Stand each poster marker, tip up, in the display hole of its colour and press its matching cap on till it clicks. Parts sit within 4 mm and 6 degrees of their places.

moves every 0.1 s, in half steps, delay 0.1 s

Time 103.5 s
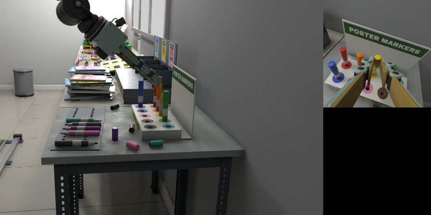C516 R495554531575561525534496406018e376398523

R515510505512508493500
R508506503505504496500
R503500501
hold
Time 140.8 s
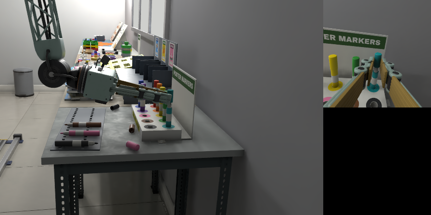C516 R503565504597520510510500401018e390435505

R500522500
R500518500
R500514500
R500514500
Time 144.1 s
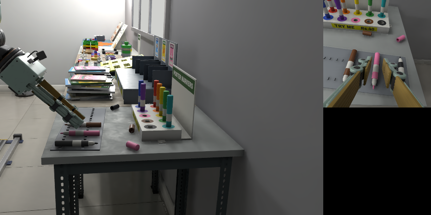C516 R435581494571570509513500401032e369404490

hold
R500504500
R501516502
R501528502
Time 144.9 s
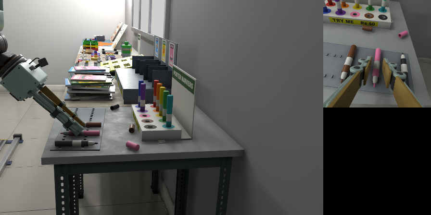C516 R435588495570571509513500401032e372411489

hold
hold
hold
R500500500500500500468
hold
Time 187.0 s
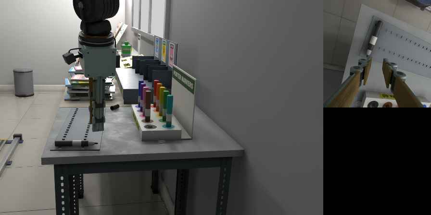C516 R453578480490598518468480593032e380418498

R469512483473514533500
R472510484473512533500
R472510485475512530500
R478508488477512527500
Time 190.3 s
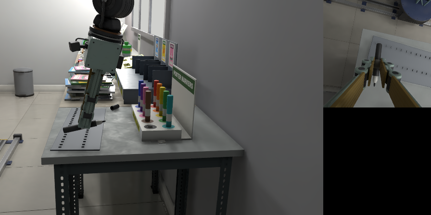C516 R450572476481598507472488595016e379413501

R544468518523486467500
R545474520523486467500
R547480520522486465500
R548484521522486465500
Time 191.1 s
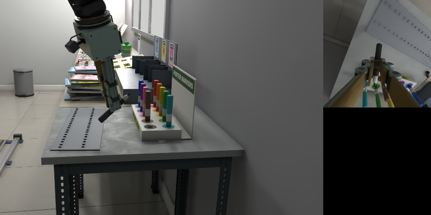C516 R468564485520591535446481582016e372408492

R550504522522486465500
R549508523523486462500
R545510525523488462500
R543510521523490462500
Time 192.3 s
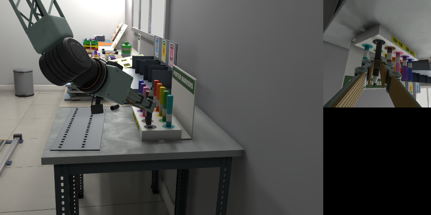C516 R491569497553544573419500559016e379443474

hold
hold
hold
hold
hold
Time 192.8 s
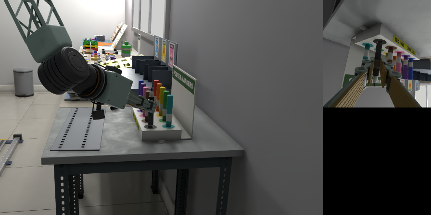C516 R491570497554542573419500559016e379444474

R501504502
R499508503
R499512503
R500512500
R500512500
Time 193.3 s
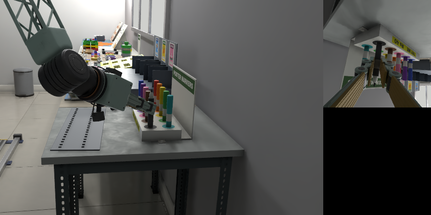C516 R491572497554542573419500559016e379446473

R500512500
R500510500
R500512500
R500512500
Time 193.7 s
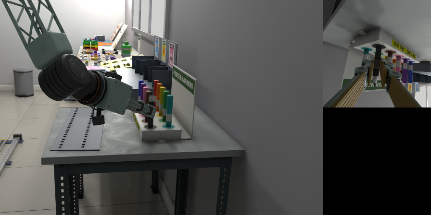C516 R491574497553542573419500559016e380448473

R500512500
R500510500
R500512500
R500512500
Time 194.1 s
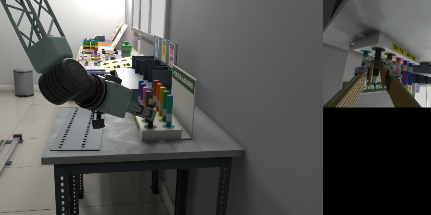C516 R491576497554542573419500559016e380450473

R500512500
R500512500
R500510500
R500506500
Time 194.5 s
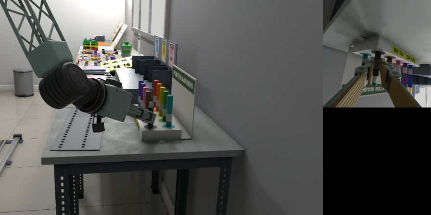C516 R491579497553542573419500559016e381452473

hold
hold
R500502500498500501515
hold
hold
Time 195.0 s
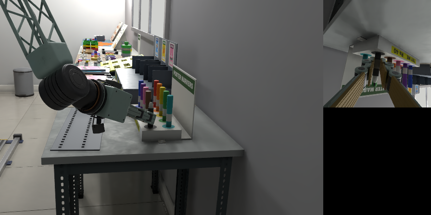C516 R491579497554542573419500559016e381452473

hold
hold
hold
R496498495499500503500
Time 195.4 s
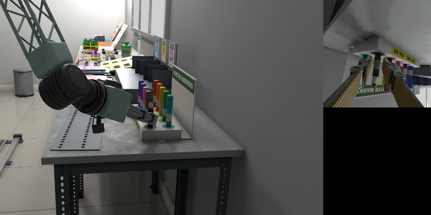C516 R491579497554542573419500559032e381452473

R485492480494502507500
R472490475489504511500
R460490486485504515500
R452494509481500521500
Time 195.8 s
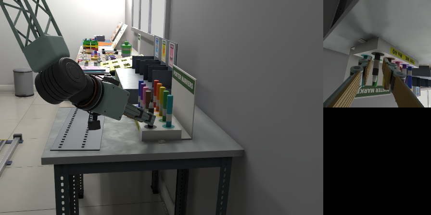C516 R487578494553548570421499561032e378442473

R449494534476496525500
R449496556473494529500
R451498581471492529500
R454500597469490530500
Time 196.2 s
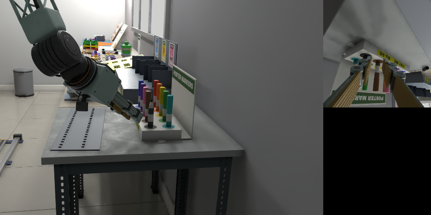C516 R476577502543566561421496561032e377424485

R457500606467488529500
R462502611465486530500
R465502614466486527500
R468504617465488525500
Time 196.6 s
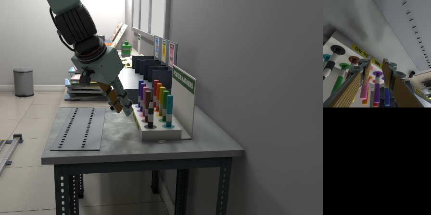C516 R468577523526584547417494556032e379409509

R470506616466488523500
R473506617467488520500
R475508617468488517500
R475508617470490512500
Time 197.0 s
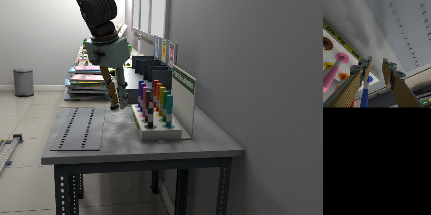C516 R462578546511595528414495551032e382403536

R476510614472490511500
R476512605474490511500
R481514590477492507500
R483514570481494506500
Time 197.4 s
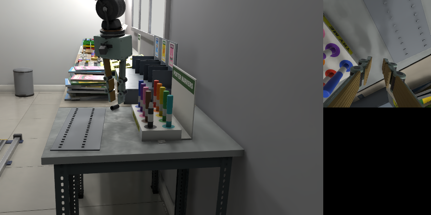C516 R457581569502600510411498546032e382403560

R489516546484496504500
R494514526491498504500
R496506510496498502500
hold
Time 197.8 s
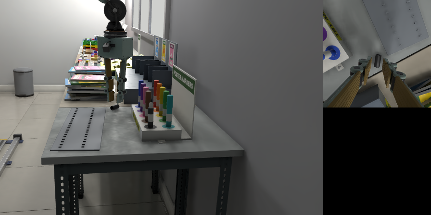C516 R455583577500600500410500544032e383405569

hold
R500514500500502500500
R501530502
R501538502500502500500
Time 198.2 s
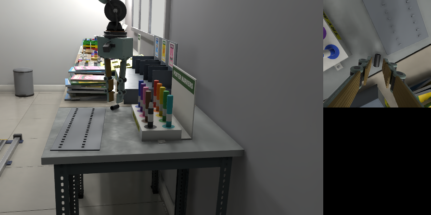C516 R454585578500600500410500544032e384407569

R500532500
R500518500
R502510499
hold
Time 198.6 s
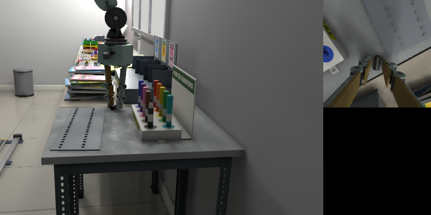C516 R455591578500600500410500545032e386411569

R500500500
R498500501500500500468
hold
hold
hold
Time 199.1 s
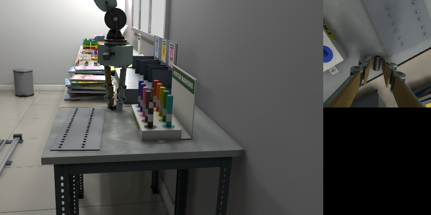C516 R455591578500600500410500545032e386411569

hold
hold
hold
hold
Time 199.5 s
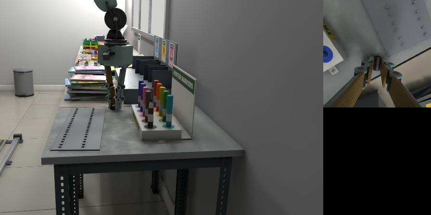C516 R455591578500600500410500545018e386411569

R502496499502500499500
R503480497510500498500
R506460493518500497500
R510436483529502492500
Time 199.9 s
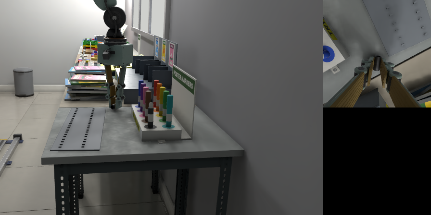C516 R455587577501600505410499544018e384407566

R516424472536502492500
R523420456541502489500
R526424444543502489500
R530432431544502486500
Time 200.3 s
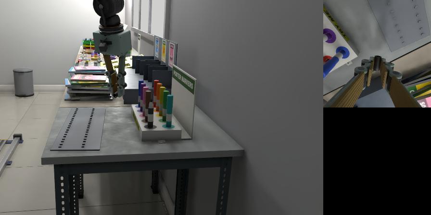C516 R458574571508596525411495545018e380399553

R533436422543502482500
R536446414540502481500
R535450407539502479500
R536460403539500479500
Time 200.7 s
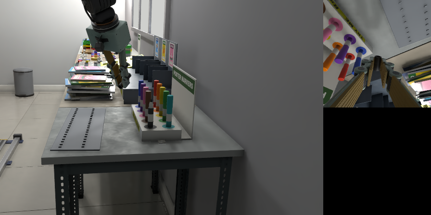C516 R466560552520583552411493545018e376398524

R536466403541500479500
R539472400540502477500
R539478400540502477500
R539484401540502477500
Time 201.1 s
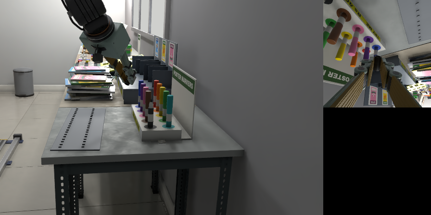C516 R473554532530563571410494543018e377410500

R541492405540502477500
R541498410540502477500
R542504413539502475500
R540512425539504475500
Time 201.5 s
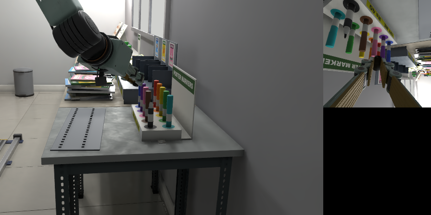C516 R482553514536539585409496540018e379434480

R540516434538504478500
R537518443537504478500
R534520451537504478500
R528520463532506483500
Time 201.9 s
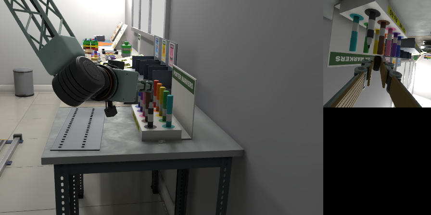C516 R489556502538514591408499539018e382465469

R521518472525506487500
R511510485516504491500
R506504493
hold
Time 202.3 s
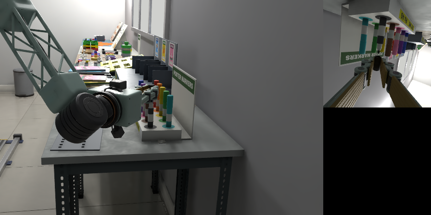C516 R492558498540500592408500540018e382481467

hold
R500502500
R500510500
R500518500
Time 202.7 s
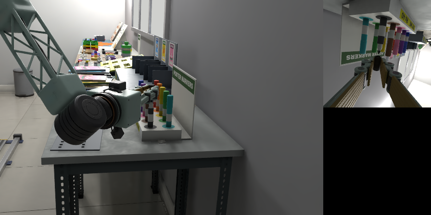C516 R492559498541501591409500541018e382481467

R500526500
R500528500
R500528500
R500526500500502500500
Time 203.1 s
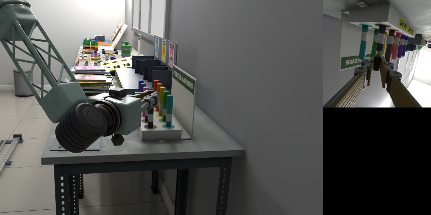C516 R492564498540500592408500540018e382487467

R500520500
R500516500
R500512500
R500514500
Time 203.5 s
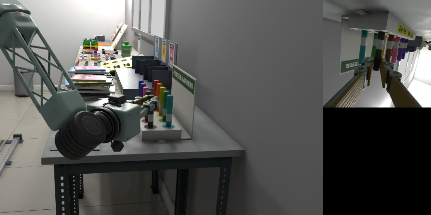C516 R492567498541499591409500541018e382490467

hold
hold
R500508500498500501510
R500502500498500501514
hold
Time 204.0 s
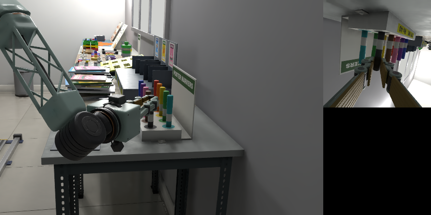C516 R492567498541499591409500541018e382490467

hold
hold
R499498498
R492488486
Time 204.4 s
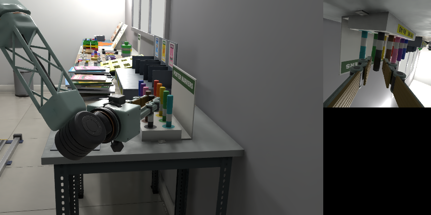C516 R492567498541500591409500541032e382489467

R486476471
R481462458
R481452454500500500540
R479448455500498500540
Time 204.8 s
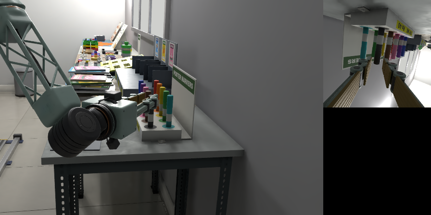C516 R489561491542500591409500542032e379483462

R479446455500498500540
R482448456500498500540
R484452461500498500540
R489464472500498500540
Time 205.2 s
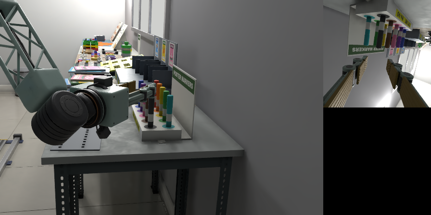C516 R485550482541500591409500541071e375475458

R490474480500500500540
R494488490500500500540
R498496496502498499533
hold
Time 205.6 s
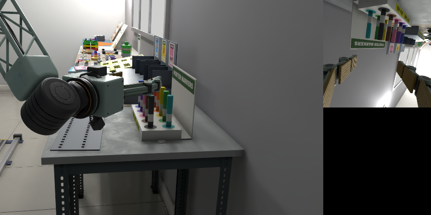C516 R483546478541501591409500541128e374472456

hold
hold
hold
R500500500
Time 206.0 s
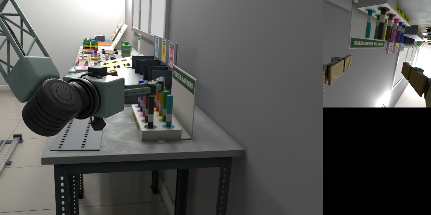C516 R484546478541500591409500541140e374474456

hold
hold
hold
hold
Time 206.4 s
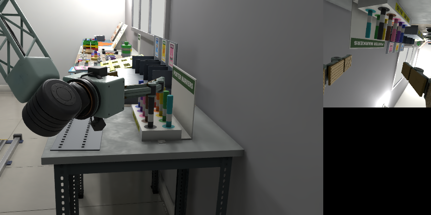C516 R484546478541500591409500541140e374474456

hold
hold
hold
hold
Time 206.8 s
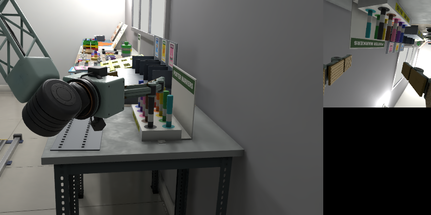C516 R484546478541500591409500541140e374474456

done
